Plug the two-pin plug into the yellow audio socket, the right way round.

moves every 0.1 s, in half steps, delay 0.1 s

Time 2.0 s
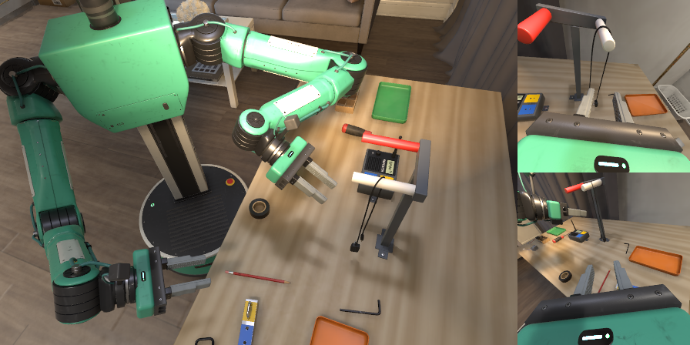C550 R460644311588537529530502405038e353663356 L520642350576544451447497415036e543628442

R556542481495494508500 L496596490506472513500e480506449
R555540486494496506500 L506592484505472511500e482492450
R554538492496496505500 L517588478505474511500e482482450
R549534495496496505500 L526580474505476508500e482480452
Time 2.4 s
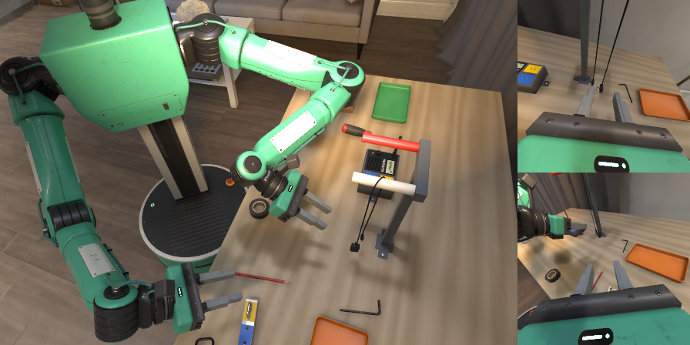C550 R473654308585542532535500406038e364656355 L522664346580552470467497406036e540626432

R544528498496498505500 L533570474504480507500e483478459
R535522499 L532556480502486506500e487480468
R527516502498500501500 L529542486500490504500e492480477
R518508505 L522526491e495484484
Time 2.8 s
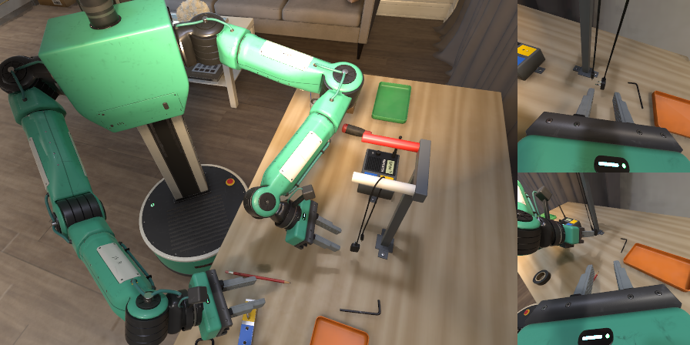C550 R482660307583544533536500407038e372651356 L530677341581555481479498402036e537622425

R510504505 L516512495501498502500e497490492
R503500505 L506504498
hold
hold
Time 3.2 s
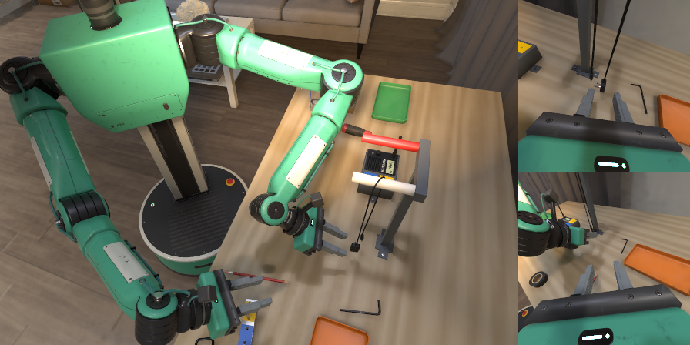C550 R484660308583545532536499407038e373651356 L532679340581556482480498402036e537620424

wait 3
R496496505 L497494502
R496494505
R495496503 L497496502
hold
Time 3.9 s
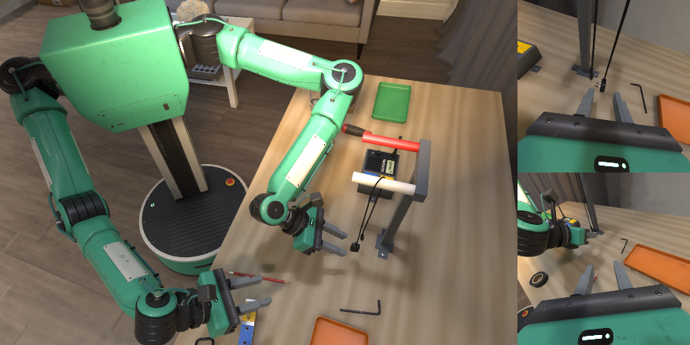C550 R484660308583545532536500407038e373651356 L532679340581556482480498402036e537620424

hold
L501502502500500500484
L505508504
L511514502499502503500
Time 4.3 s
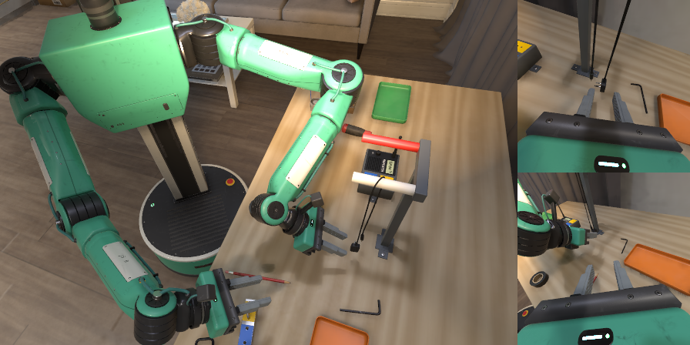C550 R484660308583545532536500407038e373651356 L533680341581556482480498402020e537621425

L516516499
L516512499
L512508500
L504502500
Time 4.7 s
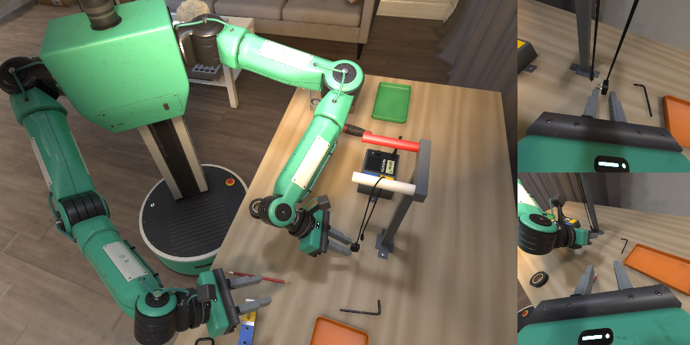C550 R484660308583545532536500407038e373651356 L536684340580557481479498402020e538622426

hold
L498498501
hold
L498498501500500500480
hold
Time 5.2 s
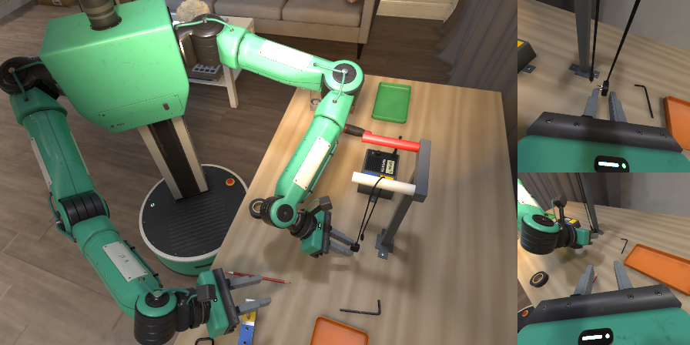C550 R484660308583545532536500407038e373651356 L537684340580557481479498402014e538622426

hold
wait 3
L497496502
L496494505500506500500
L495494510503514501500
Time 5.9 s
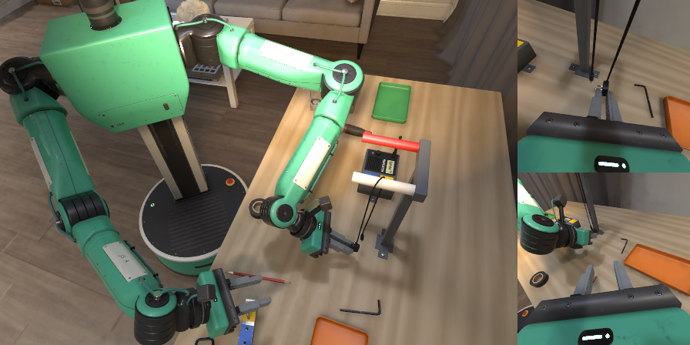C550 R484660308583545532536500407038e373651356 L536684340579557480477498403009e538622427

R501496509 L492492517507524503500
R506498513 L491488523509534506500
R512500523 L489486528510544508500
R518500531498502501500 L485486533511550507500e530470578
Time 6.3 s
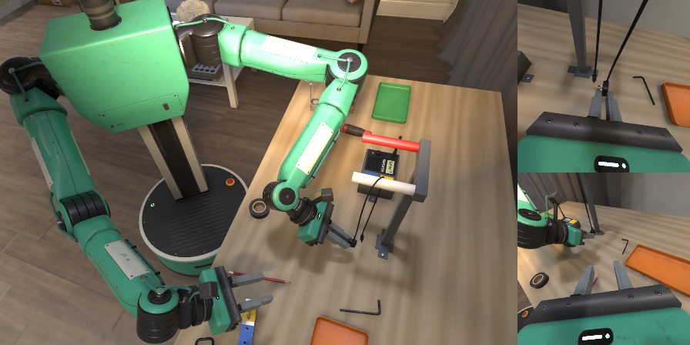C550 R485660311583545532536499407038e373652357 L535682345570562465454502411009e544618439

R524500542497502502500 L483486532511552507500
R531500549496502500500 L483484530509554506500
R537504555 L484488524508554505500
R539504558497502499500 L487490520504554502500
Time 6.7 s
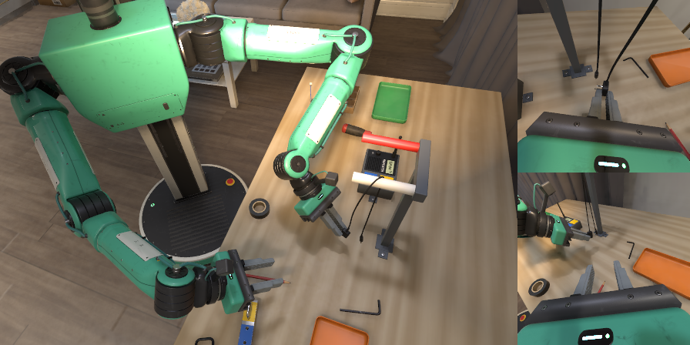C550 R493661321584546530535498406038e375656360 L532680351549568446423505437009e549613458

R539504561496502500500 L487492513502556499500
R540504563496502500500e523518528 L488494510499556498500
R540502563496502500500 L488492510496554498500
R541504561496502500500e518506517 L488492510496554498500
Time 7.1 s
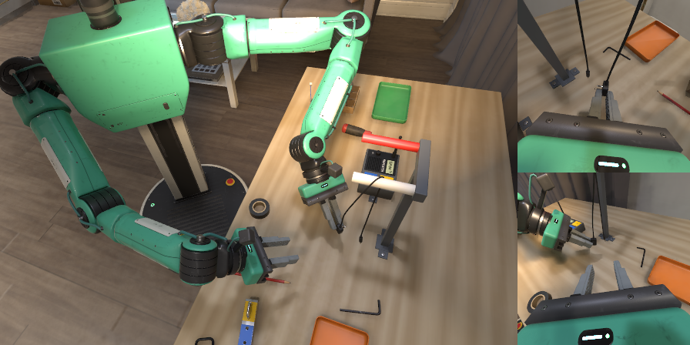C550 R502663334584548527533495406038e379661366 L529679354523568430404506473009e550611473

R540504560496502500500e511498507 L488494510493556497500
R536504557497502499500e515498509 L488494510490554495500
R532502551497502499500e513494506 L489494509489546493500
R527500542498502501500e509488499 L489494509489540493500
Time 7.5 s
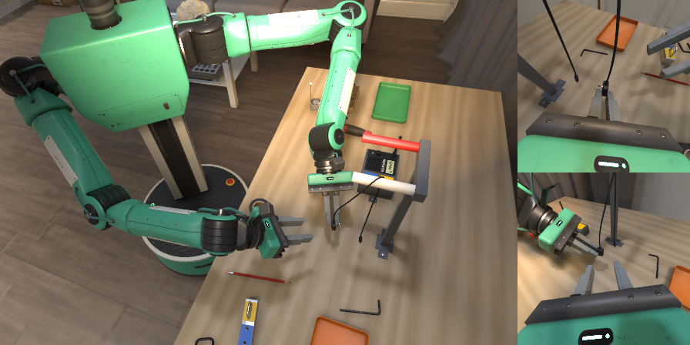C550 R511664346584549524532492405038e381660368 L527678356496563422401509512009e549610483

R520500535498502501500e510490501 L491494508488536496500
R514500526 L493494507491530496500
R511500521 L494496506492524495500
R510500520497500499500 L492498505492522495500
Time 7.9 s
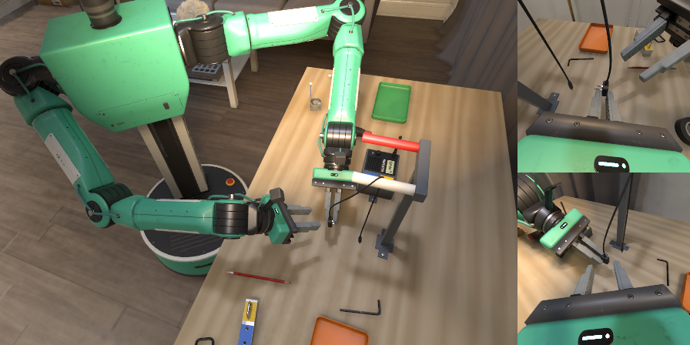C550 R515664352584549523531492405038e383660368 L526677357480557421407513533009e549609486

R509498518 L492496505492518495500
R507498515e506492498 L492496505493516497500
R503498508500502500500e504490495 L493494504
hold
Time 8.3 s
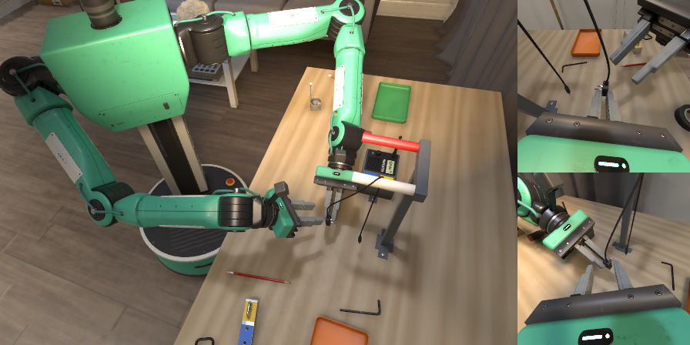C550 R517665355584549522530490405038e384659368 L525677358472554421411517542009e549610487

R497498502500500500500
R497498502 L496498500
R498498501500500500480
R504498502498498501500
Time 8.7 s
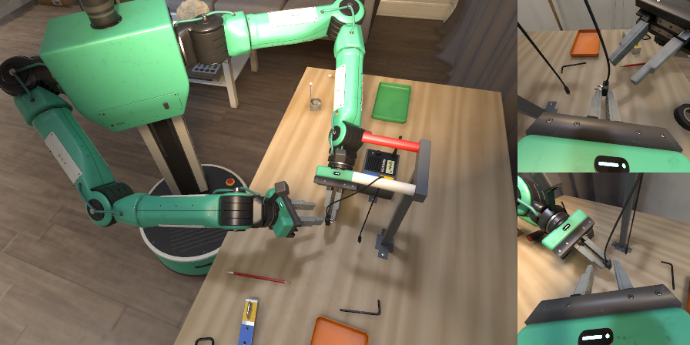C550 R517665355584550522530491405035e384659368 L525677358472554421411517542009e549610487

R513500501498498504500
R524504504499498506500e531466500
R529508505499498506500e534458497
R524508504498498504500
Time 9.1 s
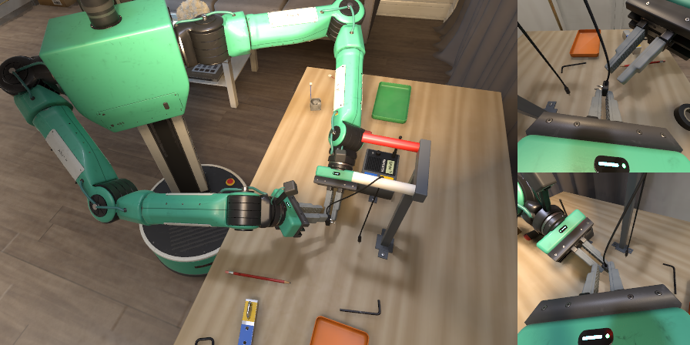C550 R522666355582553523532491406018e389653368 L525677358472554421411517542009e549610487

R517508504
R507504503
hold
hold
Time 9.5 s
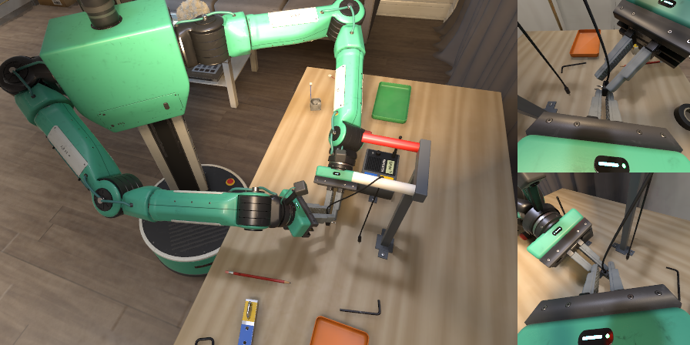C550 R525668356581554523533490406018e391651369 L525677358472554421411517542009e549610487

hold
R498498501500502500482
hold
hold
hold
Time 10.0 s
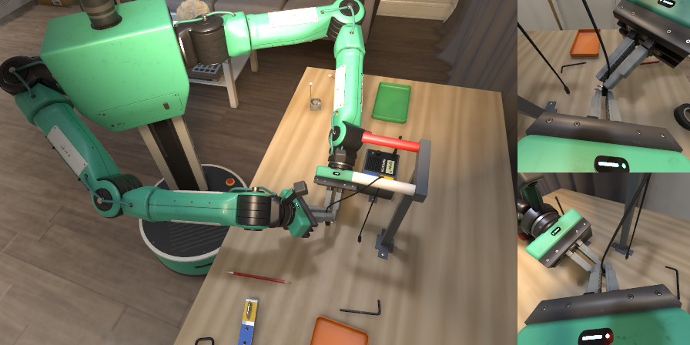C550 R525668356581554522532490406004e391651369 L525677358472554421411517542009e549610487

hold
R497496502
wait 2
L497496502500500500531
hold
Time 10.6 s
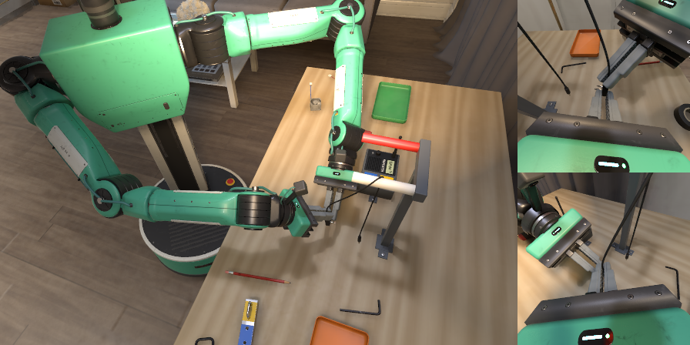C550 R525668356581554522532490406004e391651369 L525677358472554421411517542011e549610487

L496496500
hold
hold
L498492508
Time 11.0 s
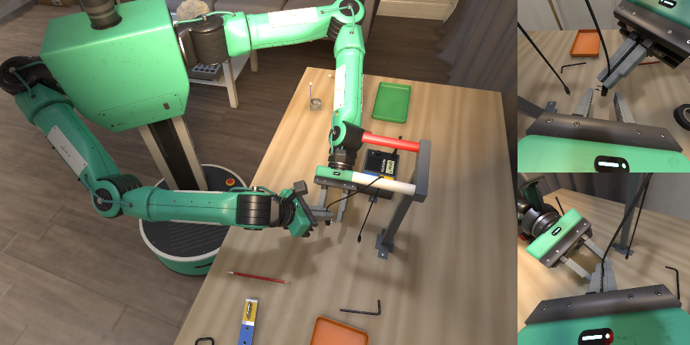C550 R525668356581554522532490406004e391651369 L525677358472554421411516542040e549610487

L501488513
R497496502503504501500 L504482521
R497496499511510502500 L505476527501500497500
R496498498519518504500e499490491 L502476522501500494500
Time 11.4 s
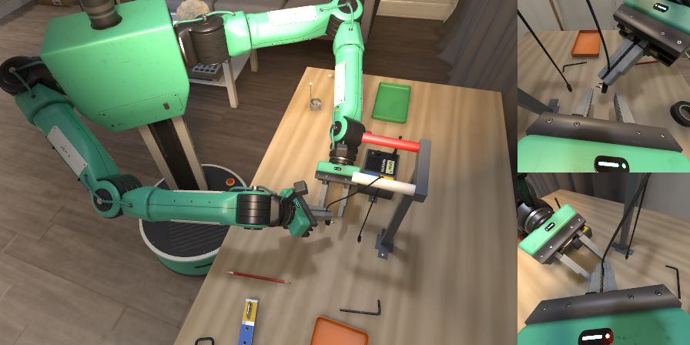C550 R525668356582554522529494404004e391651369 L526674362473555421411517543040e548610492

R496498498529526508500 L499480513501498494500
R496496493537534510500 L495484503503496493500
R497496495542540511500 L494484499505494492500
R495496496545544512500 L496486498505496492500
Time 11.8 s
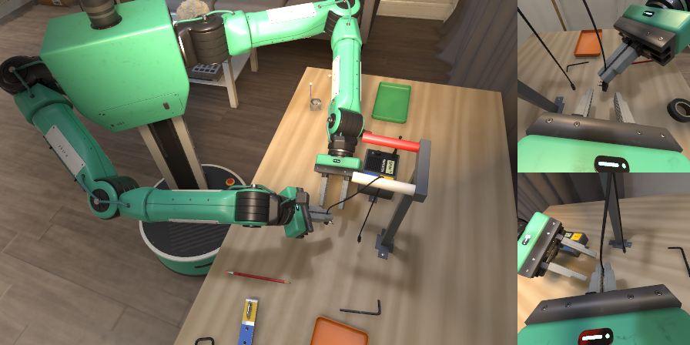C550 R525667354582554516504522402004e390651368 L526670363478558421411521541040e547609494

R495496496547544511500 L495486496503496493500
R496496493546544509500 L493486497503496493500
R496496493546544509500 L493484497505494492500
R496496493546546506500e502496499 L494484499505494492500
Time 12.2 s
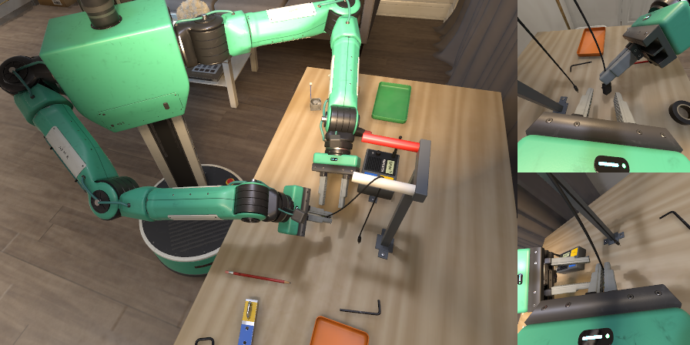C550 R524667353582557508471553420004e389652368 L526668362483561423411524538040e547609494

R496496493548546505500e498490494 L494486499503496493500
R496496493547544503500 L496488498503496493500
R496496493544544503500e504500502 L495486496504496491500
R495496496540542503500e502492496 L493486497504496491500
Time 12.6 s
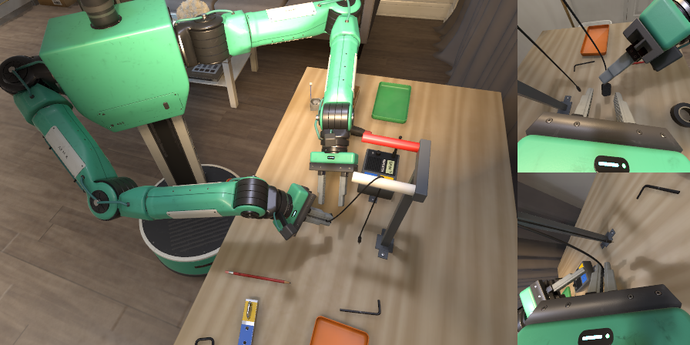C550 R524667351582558500448574457004e389652368 L526665361489564424411528536040e548609492

R495496496534536502500 L494486499503496493500
R496496498524524501500e506496501 L497488499502496496500
R497498499516514499500 L497492499502498496500
R497498499507508500500e503492498
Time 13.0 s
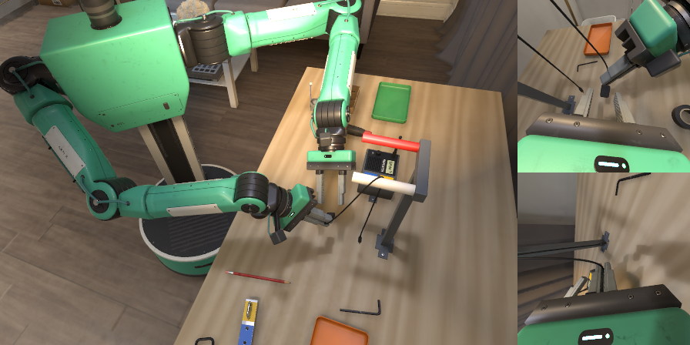C550 R524667350581559496441579483004e389651367 L525663361494566425411531534040e548609491

hold
hold
hold
L497504499497500499492
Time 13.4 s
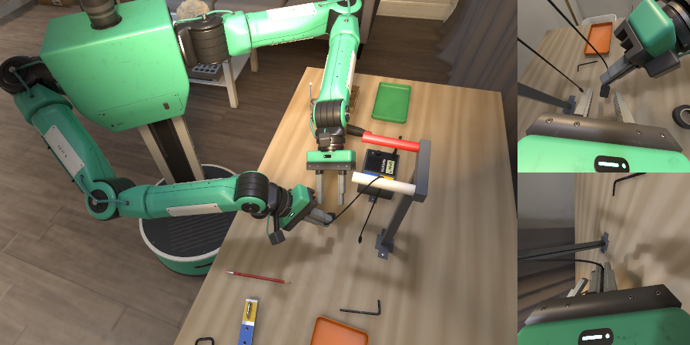C550 R524667350580559495441579485004e389650367 L525663361494566425411531535040e548608491

L497514495494500499500
L494522487494500499500
L494524483496500498500
L495520482
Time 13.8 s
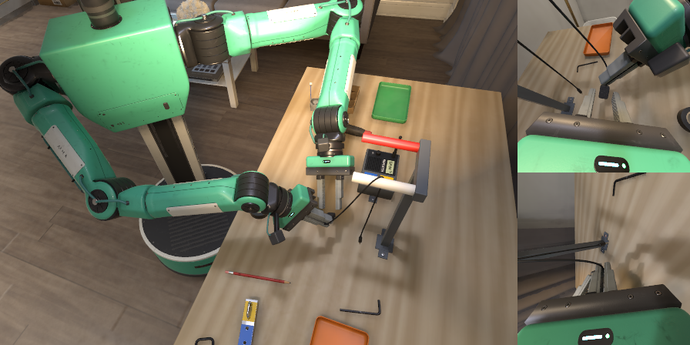C550 R524667350580559495441579485004e389650367 L525668358495564423412533534032e549609488

L496512486497500499500
L496504493
R497496502
hold
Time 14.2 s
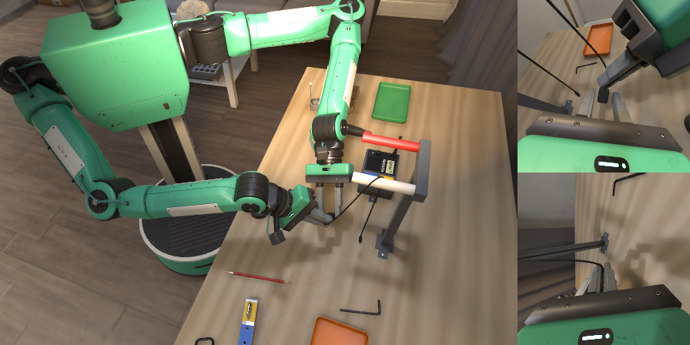C550 R524667350580559495441579485004e389651367 L525670356495563422412534533032e549609485

hold
L498498501500500500468
hold
hold
hold
